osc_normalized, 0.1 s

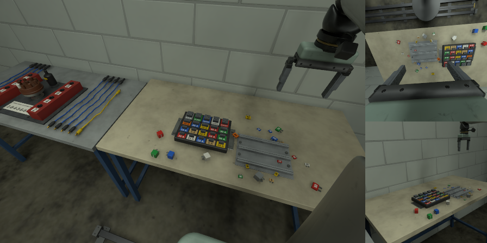R 491 -44 413, 0 0 -100, 0 100 0, 110. Base. Camera 10 173 688, 67 20 -71, 28 -96 0

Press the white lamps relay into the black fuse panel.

[0.000, 0.000, 0.000, 0.000, 0.000, 0.000, -1.00, 0.000, 0.000, 0.000]
